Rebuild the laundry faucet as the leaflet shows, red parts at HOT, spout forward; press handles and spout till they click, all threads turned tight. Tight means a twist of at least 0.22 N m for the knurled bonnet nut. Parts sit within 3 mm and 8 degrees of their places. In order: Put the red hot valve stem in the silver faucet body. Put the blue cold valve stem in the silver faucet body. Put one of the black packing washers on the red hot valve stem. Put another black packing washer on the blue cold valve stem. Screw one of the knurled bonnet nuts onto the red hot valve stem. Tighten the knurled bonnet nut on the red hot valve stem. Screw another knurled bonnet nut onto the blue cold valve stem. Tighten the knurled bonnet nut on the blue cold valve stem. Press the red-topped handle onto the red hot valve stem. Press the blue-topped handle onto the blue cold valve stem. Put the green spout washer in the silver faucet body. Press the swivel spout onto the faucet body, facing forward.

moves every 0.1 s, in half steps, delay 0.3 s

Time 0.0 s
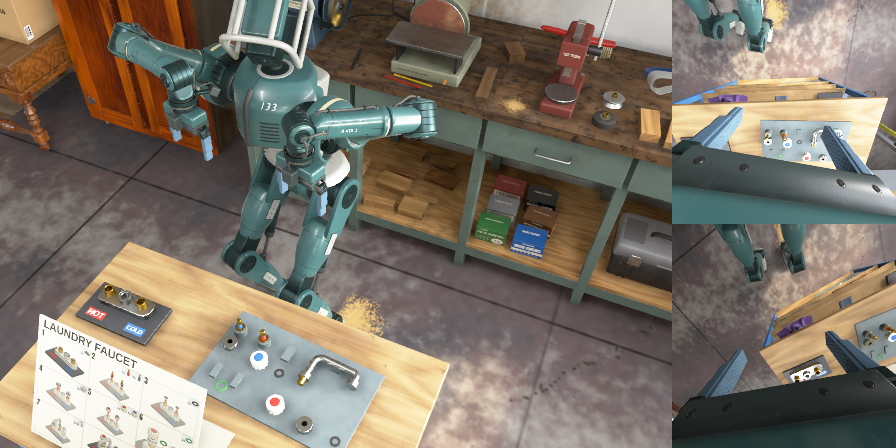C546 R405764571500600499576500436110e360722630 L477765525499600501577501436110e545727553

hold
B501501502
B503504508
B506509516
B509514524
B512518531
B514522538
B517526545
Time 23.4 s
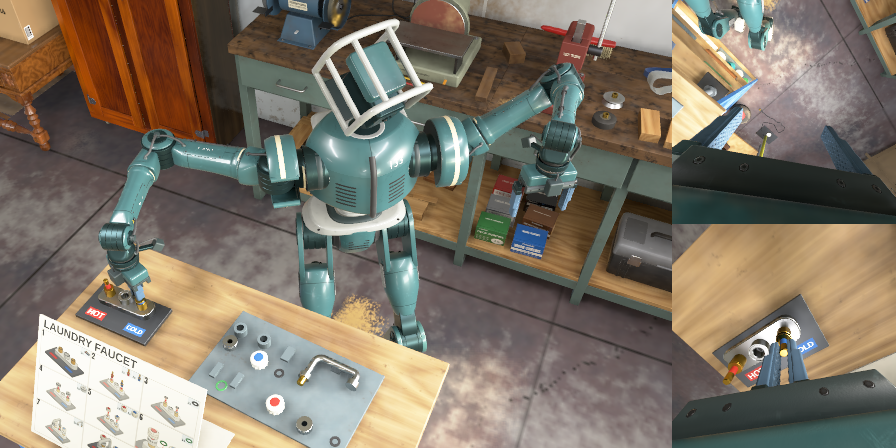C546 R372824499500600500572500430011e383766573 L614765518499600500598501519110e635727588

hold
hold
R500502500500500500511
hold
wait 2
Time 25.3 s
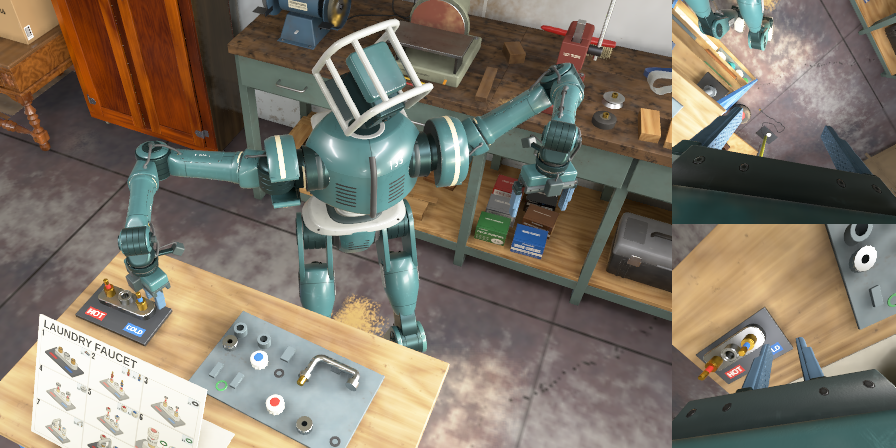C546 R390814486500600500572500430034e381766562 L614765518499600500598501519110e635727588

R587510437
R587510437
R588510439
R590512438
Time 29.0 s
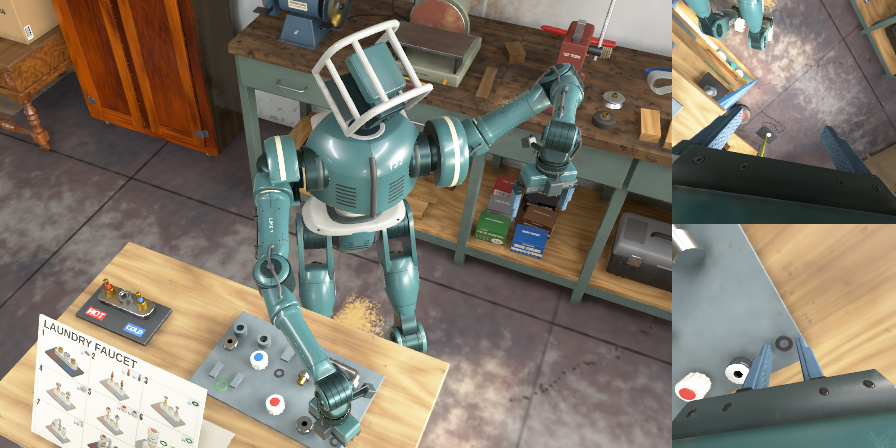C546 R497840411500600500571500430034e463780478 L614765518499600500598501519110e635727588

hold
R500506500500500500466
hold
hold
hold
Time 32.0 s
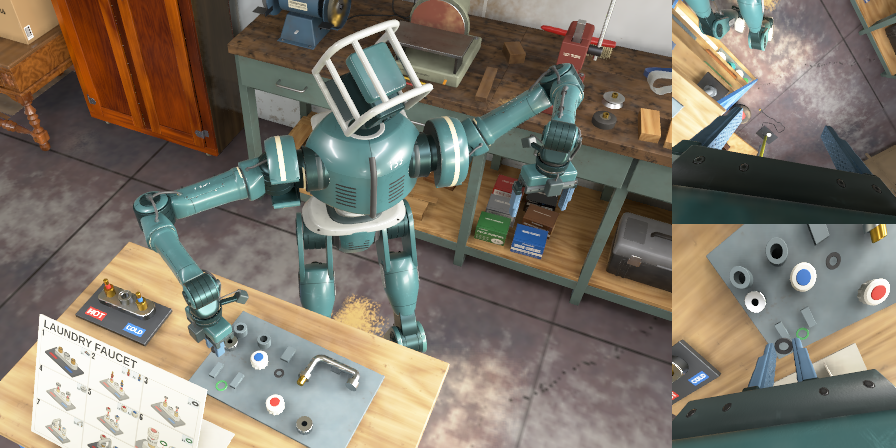C546 R425819458500600500571500429024e388771524 L614765518499600500598501519110e635727588

R407490561500498500500
R407490561e492494580
R407490561
R406492563
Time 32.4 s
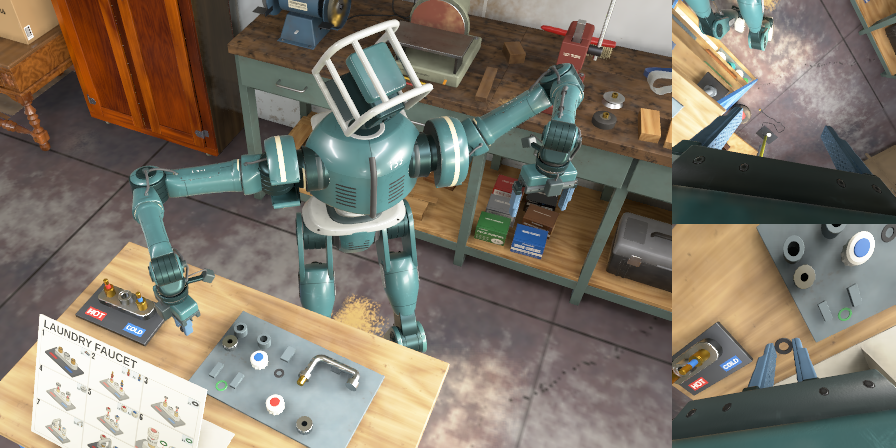C546 R405817471500600500571500430024e382768543 L614765518499600500598501519110e635727588

R406494563
R407496561
R407498561e507498547
R406498561e507502542
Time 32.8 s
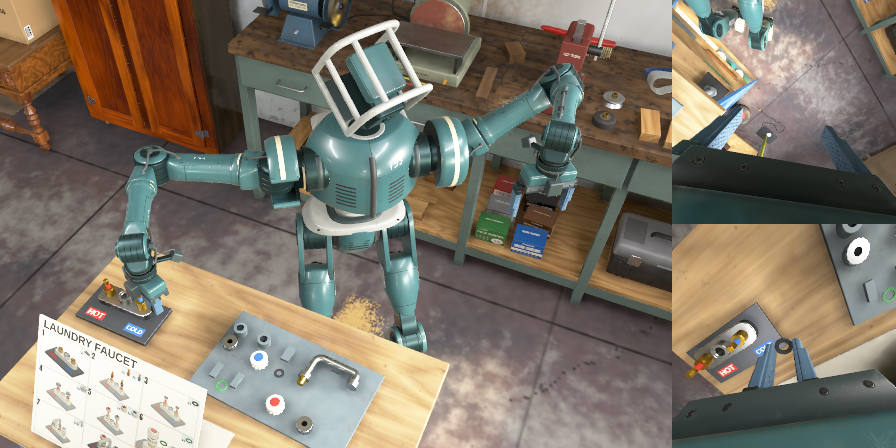C546 R385815485501600499572499430024e381766560 L614765518499600500598501519110e635727588

R407500561e507502536
R415502558
R427502549
R450510532
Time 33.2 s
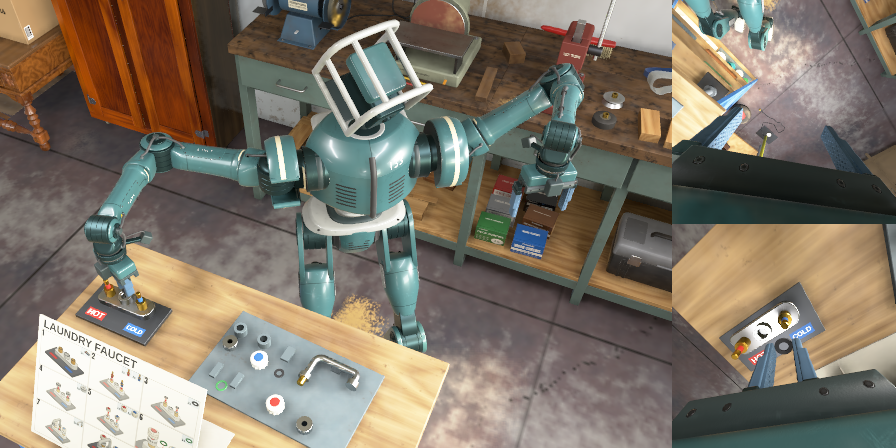C546 R365814498501600499572499430024e383766571 L614765518499600500598501519110e635727588

R476516516
R493516505
R498512501
hold
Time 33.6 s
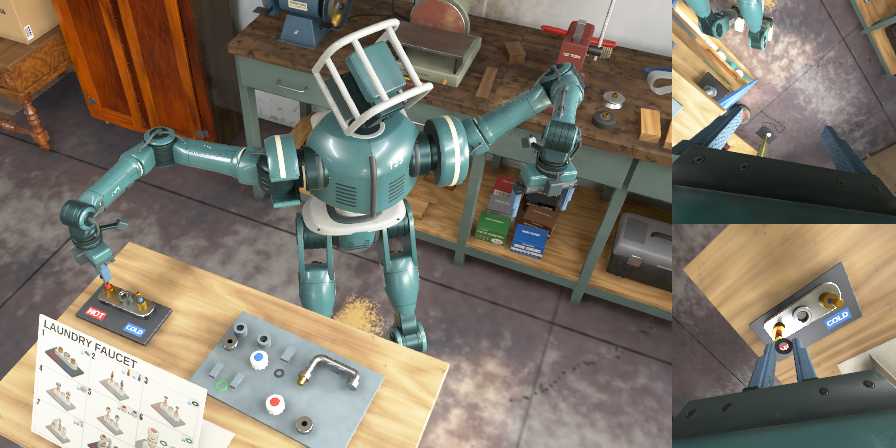C546 R350815508500600499572499430024e384765575 L614765518499600500598501519110e635727588

hold
R502500499
hold
hold
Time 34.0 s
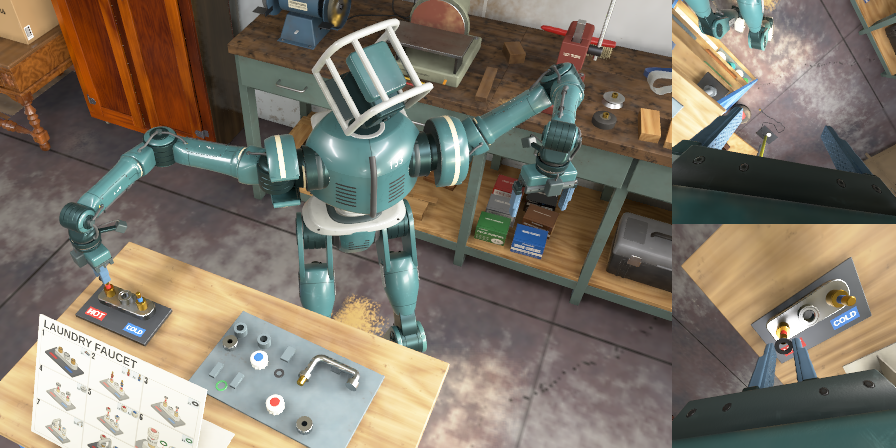C546 R348818509500600500572500430024e384765575 L614765518499600500598501519110e635727588

hold
R500502500
R501506502
R501510502
R501512502
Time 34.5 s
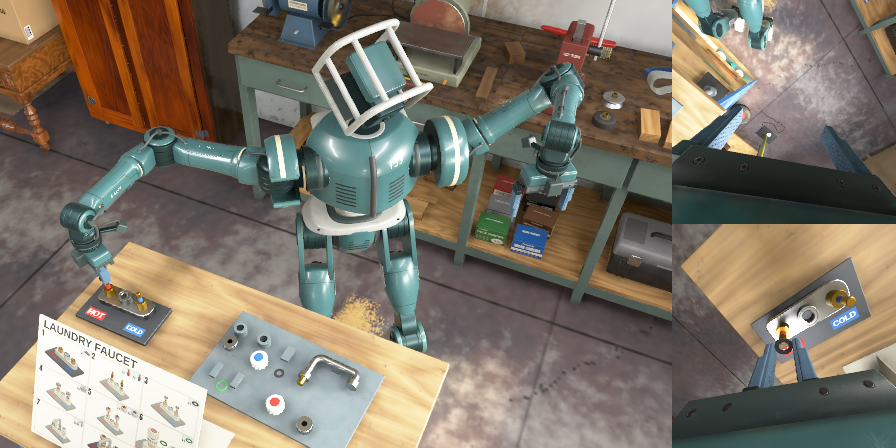C546 R349818509500600500572500430024e384765575 L614765518499600500598501519110e635727588

R501512502
R500510500
R500510500
R500510500
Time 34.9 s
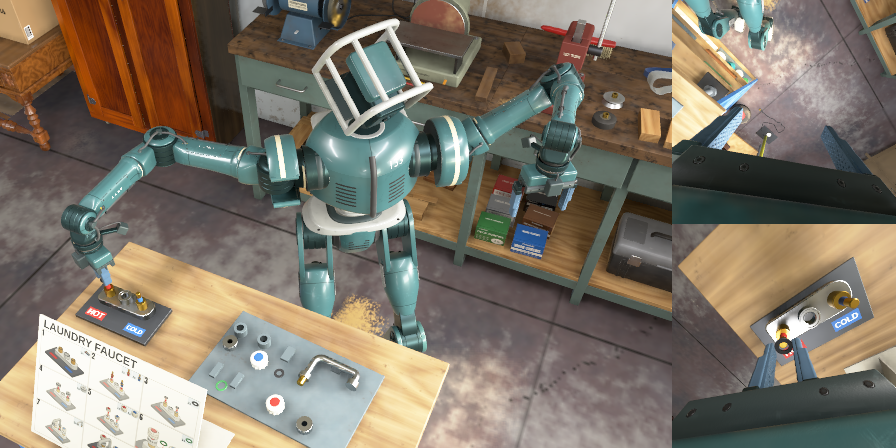C546 R349820509500600500572500430024e384765576 L614765518499600500598501519110e635727588

R500512500
R500512500
R500512500
R500510500
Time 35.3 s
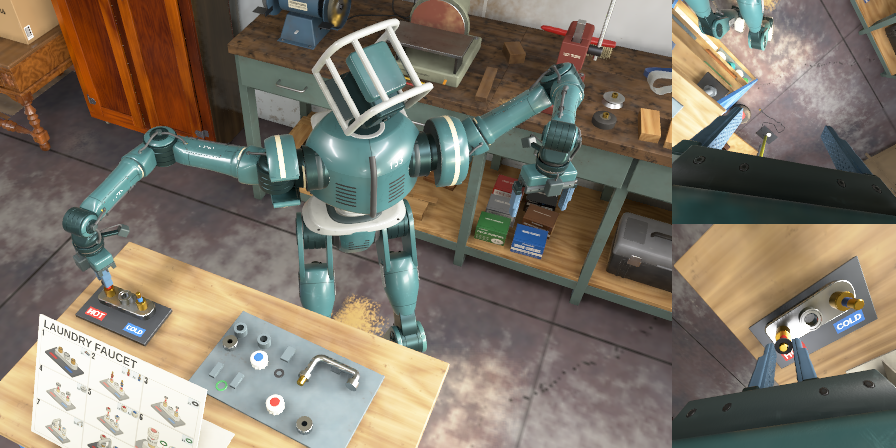C546 R349823509500600500572500430024e384766576 L614765518499600500598501519110e635727588

R500510500
R500510500
R500512500
R500512500
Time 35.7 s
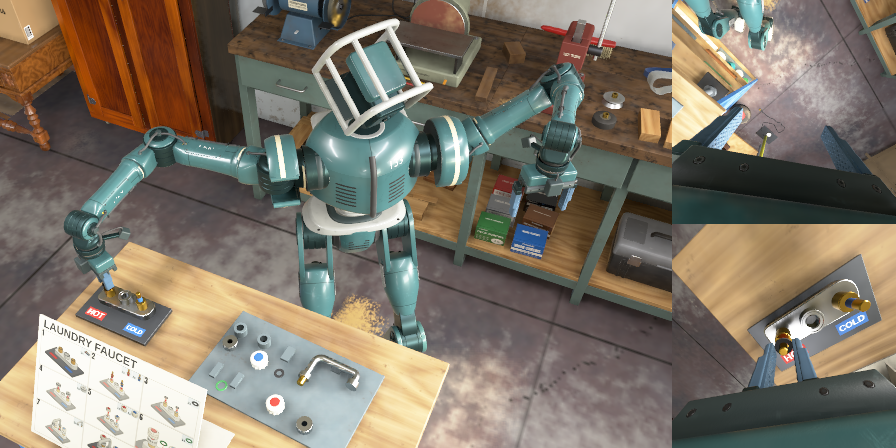C546 R349825509500600500572500430024e384766576 L614765518499600500598501519110e635727588

R500510500
R500510500e500506500
R500508500e500506500
Re500504500
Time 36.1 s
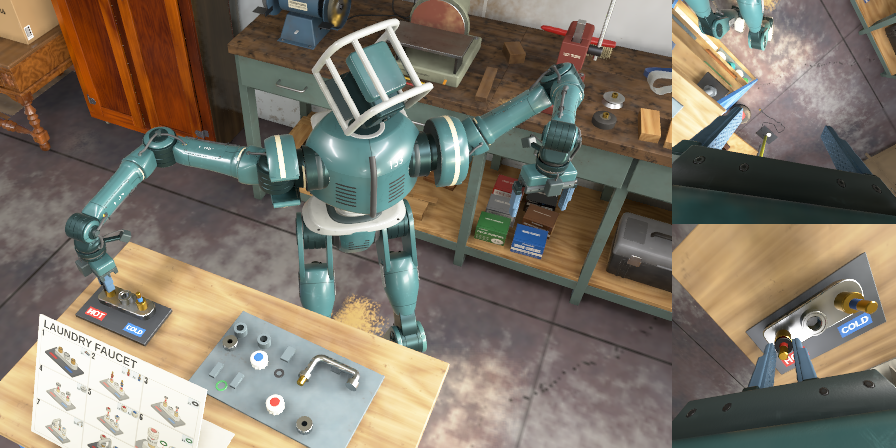C546 R349827509500600500572500430024e384766576 L614765518499600500598501519110e635727588

hold
R500500500
hold
R500500500500500500510
R500500500500500500509
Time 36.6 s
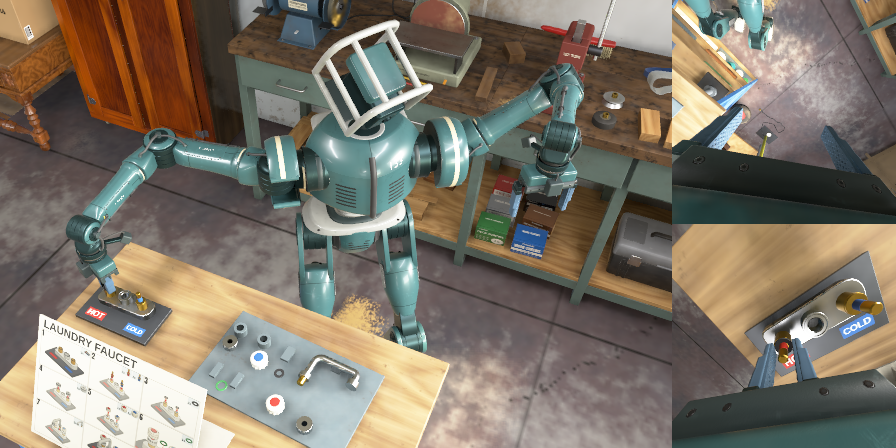C546 R349829509500600500572500430024e384767576 L614765518499600500598501519110e635727588

hold
hold
hold
hold
R500482500
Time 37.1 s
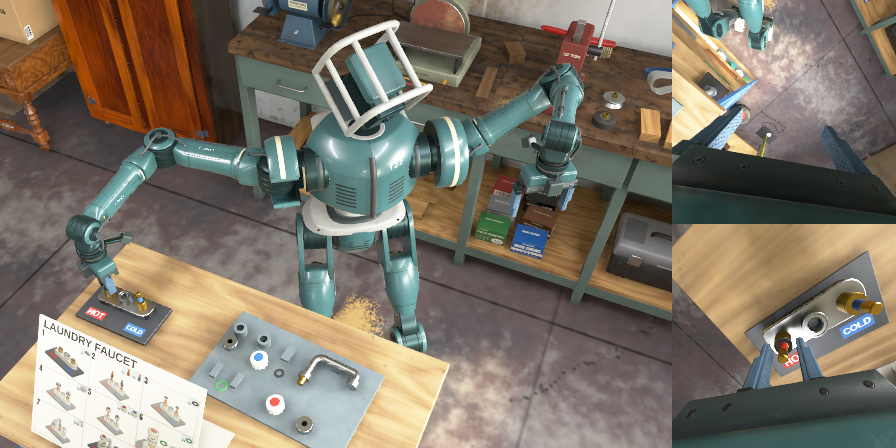C546 R349829509500600500572500430033e384767576 L614765518499600500598501519110e635727588

R502462499
R506440498
R516430492500502500500e499498498
R545450479502506499500
R576480463502508499500
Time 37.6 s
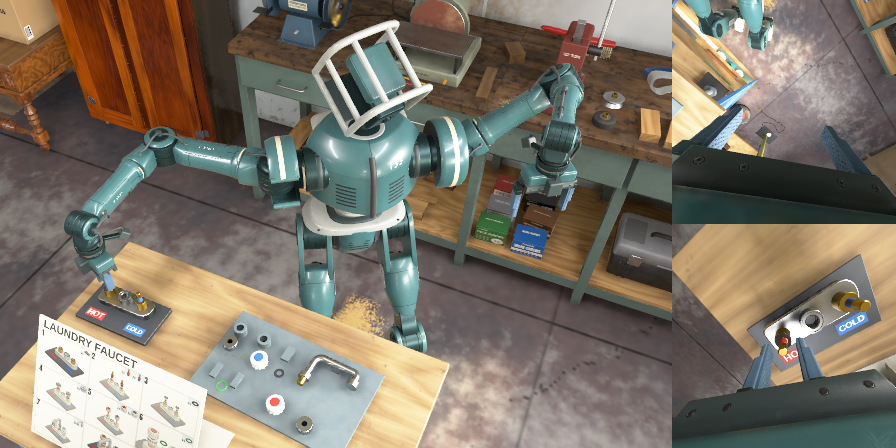C546 R349823509500600500572500430033e384766576 L614765518499600500598501519110e635727588

R594498454500508500500
R598500452500510500500
R599504452500510500500
R599508452500510500500e492508467
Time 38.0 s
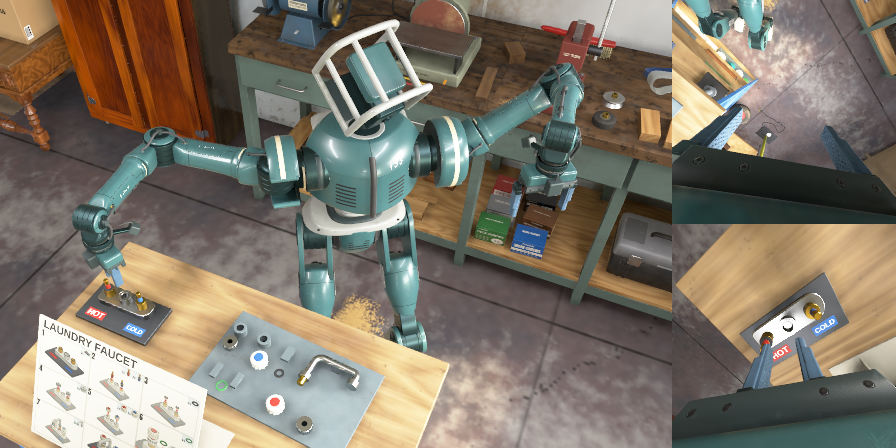C546 R361815503500600500568500427033e384765575 L614765518499600500598501519110e635727588

R598508452499510498500e492510456
R598510452499510498500e492510450
R598512452500510500500
R598512452500510500500
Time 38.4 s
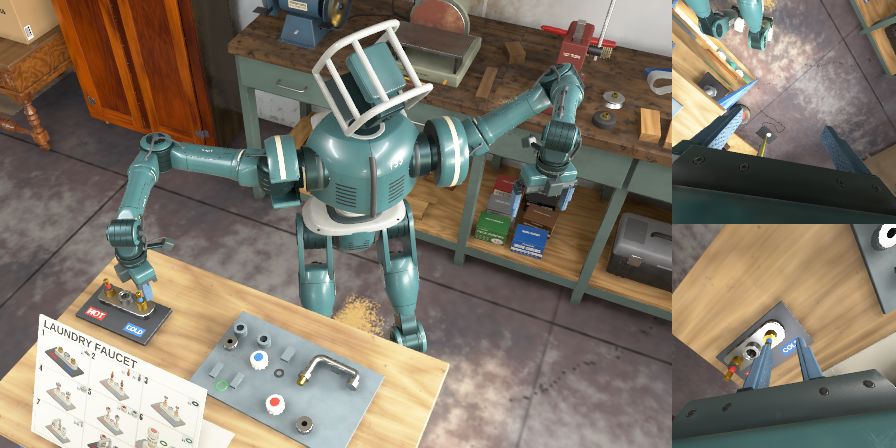C546 R382815493499600500563500422033e382765569 L614765518499600500598501519110e635727588

R596516455499510498500
R596516453499510498500
R596516453500510500500
R598516452500510500500
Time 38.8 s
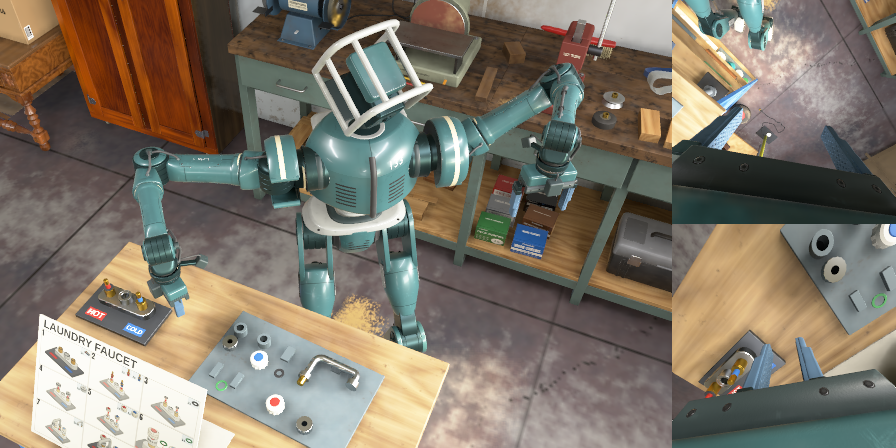C546 R403818483499600500557500418033e381767557 L614765518499600500598501519110e635727588

R598514454499510498500
R598514452499510498500
R598516452498510501500
R598516452498510501500
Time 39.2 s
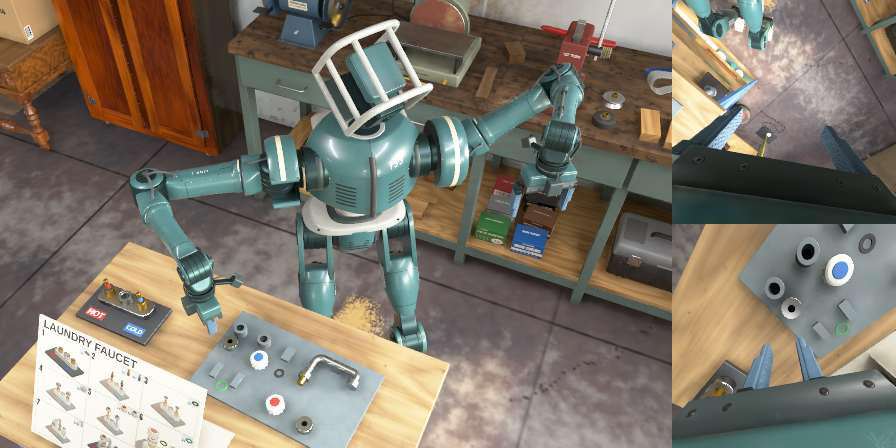C546 R424821473500600501551501414033e383769539 L614765518499600500598501519110e635727588

R596514453500510500500
R596514453499510498500e556514415
R585518459499508498500e552508429
R571518467498506501500
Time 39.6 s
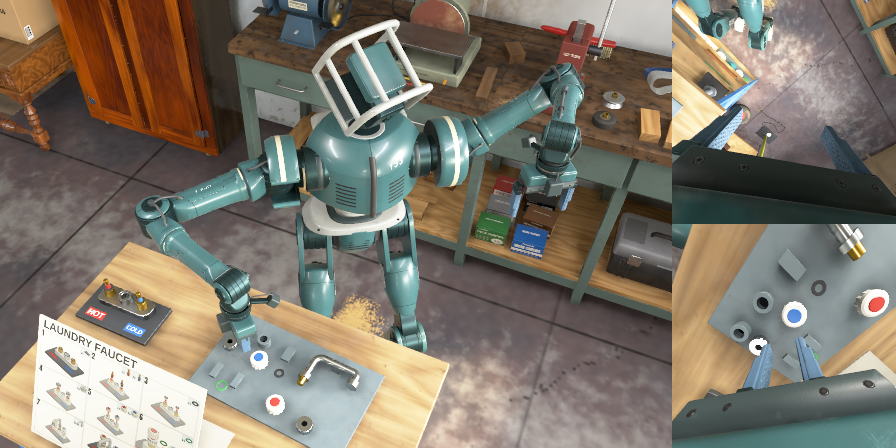C546 R445824463500600500544500410033e390773519 L614765518499600500598501519110e635727588

R543520479498504501500
R518522491
R502520499
R500512500
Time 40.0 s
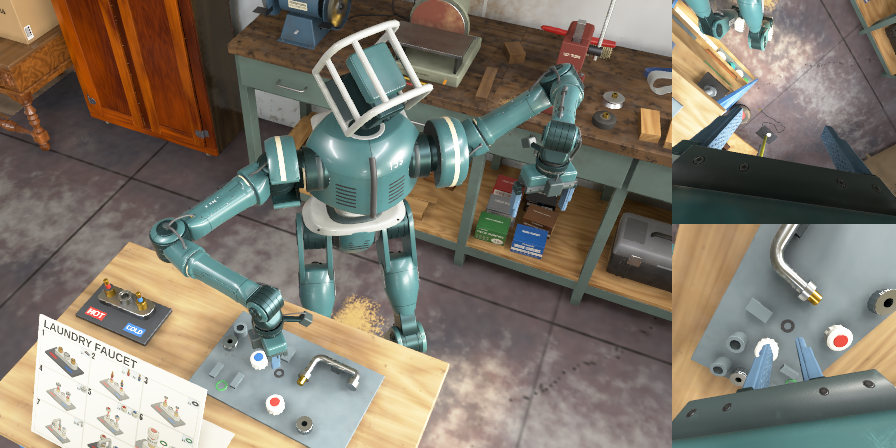C546 R462828455499600500539500408033e402775503 L614765518499600500598501519110e635727588

R500506500
hold
hold
hold
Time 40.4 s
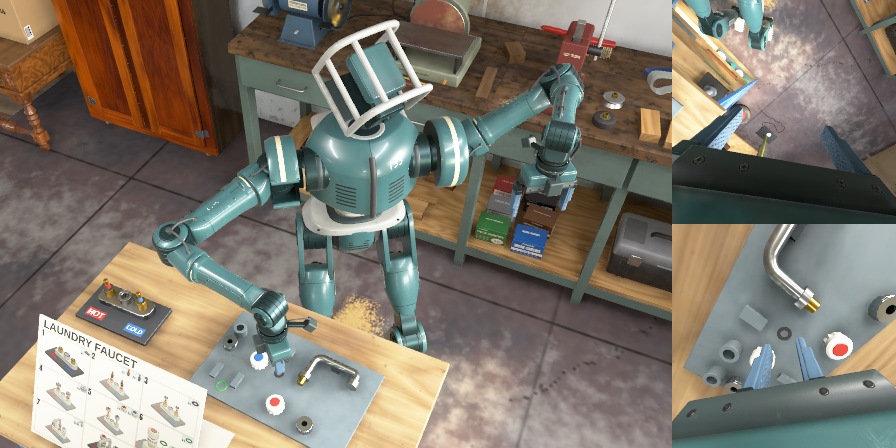C546 R462831455500600500538500408033e403777501 L614765518499600500598501519110e635727588

hold
R502512499
R504526499
R503534501
R500534500
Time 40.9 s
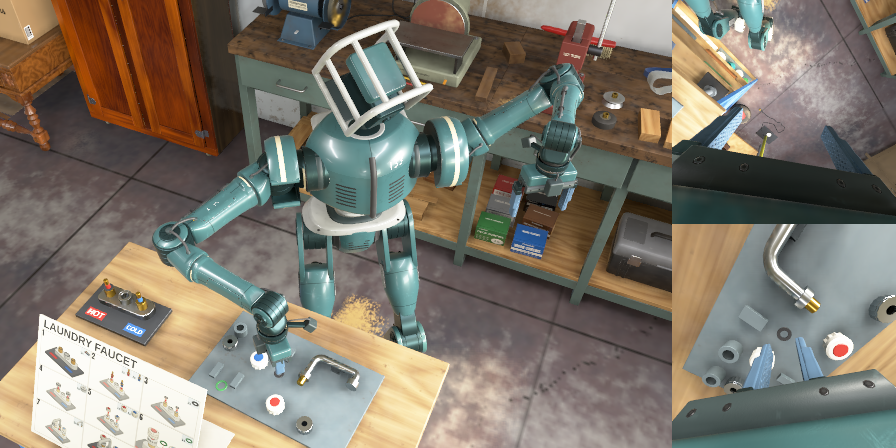C546 R462832455500600500539500408033e403777501 L614765518499600500598501519110e635727588

R500530500
R500524500
R500516500
R500510500
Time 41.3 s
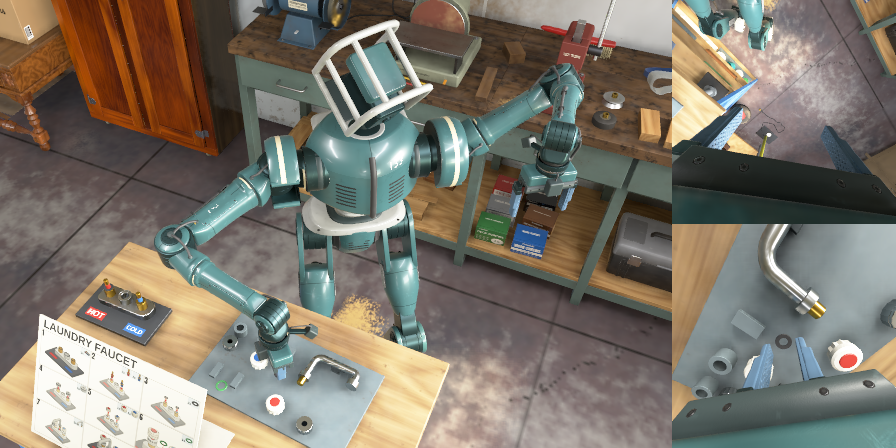C546 R463839454500600500539500408033e404779501 L614765518499600500598501519110e635727588

R500506500
hold
R500502500500500500467
hold
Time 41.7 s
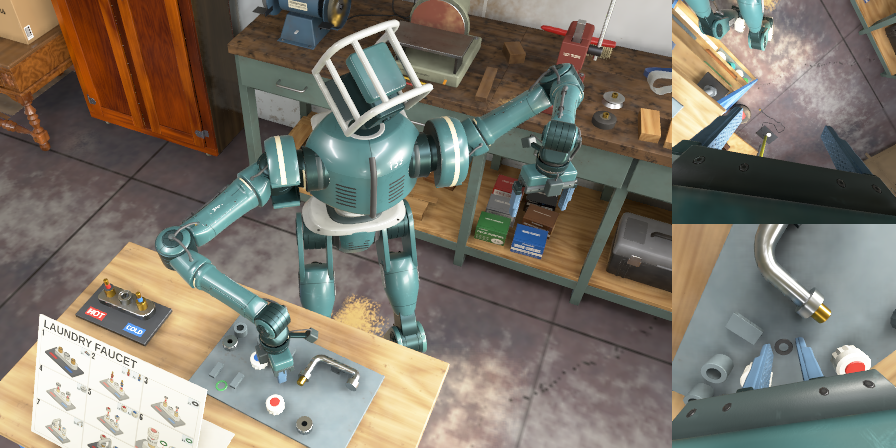C546 R463842454500600500539500408033e404780501 L614765518499600500598501519110e635727588

hold
hold
hold
hold
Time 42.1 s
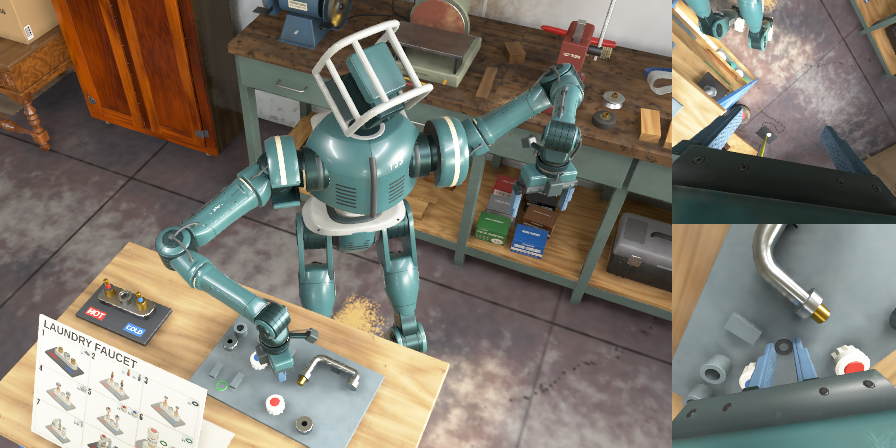C546 R463842454500600499539499408024e404781501 L614765518499600500598501519110e635727588

R499482503
R499462503
R494442502
R487432505
R465438515502496499500
R444450528502492499500
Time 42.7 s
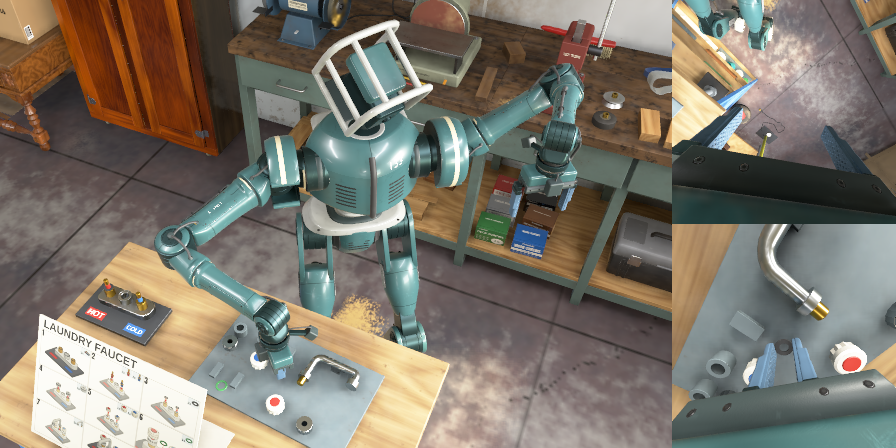C546 R463838455500600500539500408024e404779501 L614765518499600500598501519110e635727588

R422466538500490500500
R407474544500488500500
R404478547500488500500
R405478549500488500500
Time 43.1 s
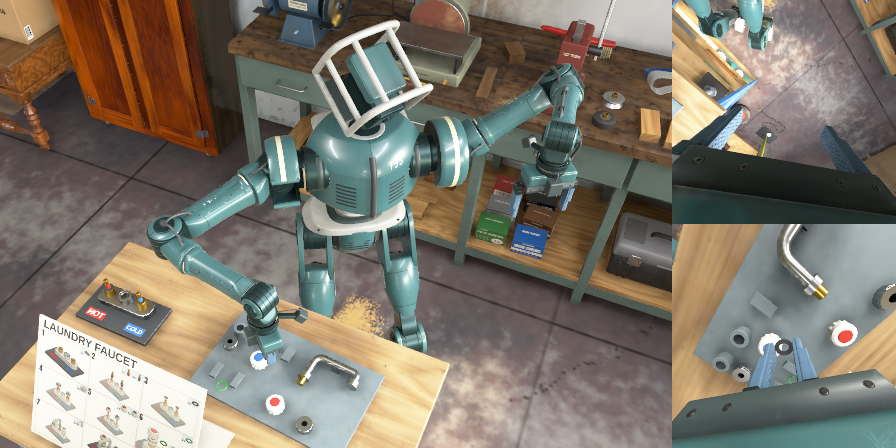C546 R456826458500600500541500409024e398775507 L614765518499600500598501519110e635727588

R405480549503488501500
R402480548503488501500
R402480548500488500500
R402482548500488500500
